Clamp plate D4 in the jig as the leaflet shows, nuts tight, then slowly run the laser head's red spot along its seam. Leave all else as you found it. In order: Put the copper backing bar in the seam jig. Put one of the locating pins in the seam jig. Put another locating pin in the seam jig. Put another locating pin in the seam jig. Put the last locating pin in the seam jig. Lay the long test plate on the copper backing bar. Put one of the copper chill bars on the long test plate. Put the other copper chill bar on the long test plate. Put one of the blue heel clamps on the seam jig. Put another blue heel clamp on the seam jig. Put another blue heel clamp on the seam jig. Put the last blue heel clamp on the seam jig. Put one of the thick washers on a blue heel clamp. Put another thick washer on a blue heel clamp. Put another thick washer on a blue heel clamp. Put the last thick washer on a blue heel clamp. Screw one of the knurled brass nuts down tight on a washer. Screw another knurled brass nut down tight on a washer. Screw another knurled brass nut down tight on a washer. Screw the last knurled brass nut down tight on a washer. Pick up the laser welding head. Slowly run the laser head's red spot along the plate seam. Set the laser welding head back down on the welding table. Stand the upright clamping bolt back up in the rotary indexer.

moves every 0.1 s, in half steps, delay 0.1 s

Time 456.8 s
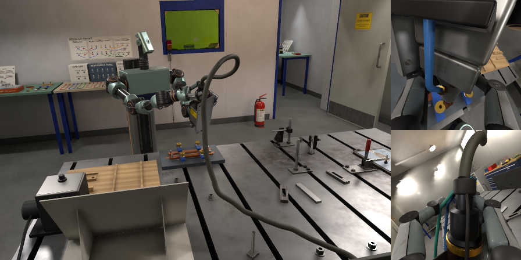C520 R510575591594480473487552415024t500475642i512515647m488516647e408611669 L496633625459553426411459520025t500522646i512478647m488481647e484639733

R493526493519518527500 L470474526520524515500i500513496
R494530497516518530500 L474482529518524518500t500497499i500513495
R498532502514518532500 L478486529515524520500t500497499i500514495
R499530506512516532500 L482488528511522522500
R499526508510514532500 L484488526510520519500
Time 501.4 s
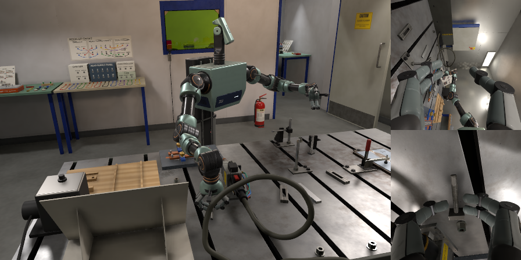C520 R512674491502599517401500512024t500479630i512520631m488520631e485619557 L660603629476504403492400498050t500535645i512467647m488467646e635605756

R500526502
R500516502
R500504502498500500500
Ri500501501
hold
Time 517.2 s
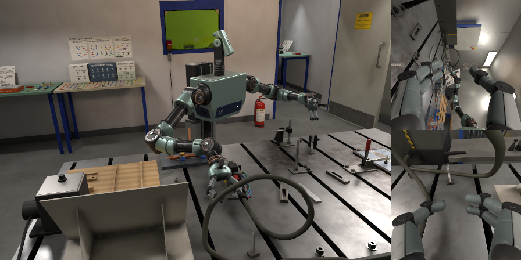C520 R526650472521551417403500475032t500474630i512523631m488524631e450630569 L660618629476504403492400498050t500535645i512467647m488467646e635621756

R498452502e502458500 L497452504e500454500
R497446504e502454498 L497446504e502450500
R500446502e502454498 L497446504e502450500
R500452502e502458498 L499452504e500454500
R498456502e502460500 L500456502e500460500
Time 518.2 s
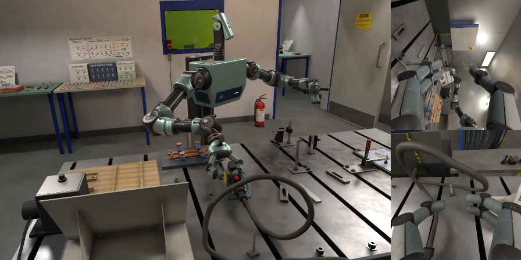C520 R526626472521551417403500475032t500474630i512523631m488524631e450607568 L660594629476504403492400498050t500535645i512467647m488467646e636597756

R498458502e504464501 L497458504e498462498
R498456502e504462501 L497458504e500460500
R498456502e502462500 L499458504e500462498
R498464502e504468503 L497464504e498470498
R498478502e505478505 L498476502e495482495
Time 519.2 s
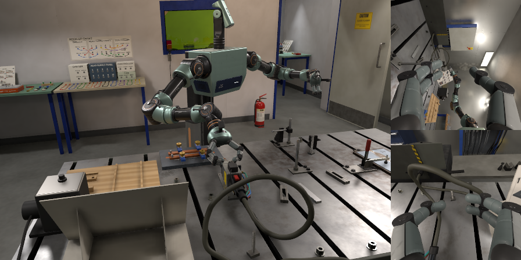C520 R526614472521551417403500475032t500474630i512523631m488524631e450593569 L660582629476504403492400498050t500535645i512467647m488467646e635584756

hold
hold
hold
hold
hold
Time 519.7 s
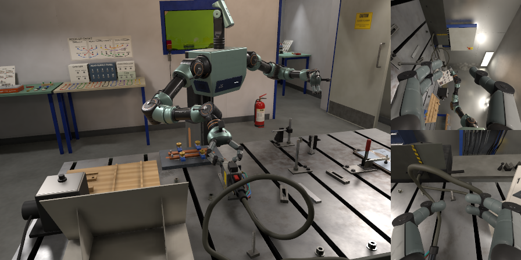C520 R526614472521551417403500475032t500474630i512523631m488524631e450593569 L660582629476504403492400498050t500535645i512467647m488467646e635583756

hold
hold
hold
hold
hold
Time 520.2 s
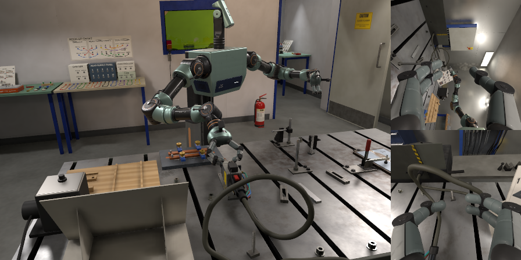C520 R526614472521551417403500475032t500474630i512523631m488524631e450593569 L660582629476504403492400498050t500535645i512467647m488467646e635583756

done
